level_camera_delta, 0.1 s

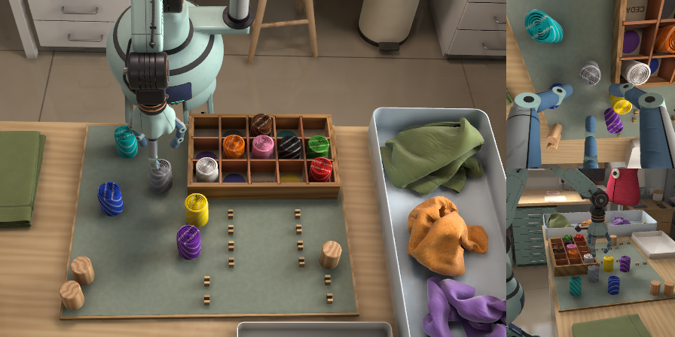R -157 1216 925, 0 100 -1, 85 -1 -52, 62, tips 0 -39 146, 34 20 146, -34 19 146. Base. Camera 2206, 4 81 59, 100 -5 0

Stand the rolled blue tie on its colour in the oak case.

R453503476500509501501t500500500i500500500m500500500 B500500500
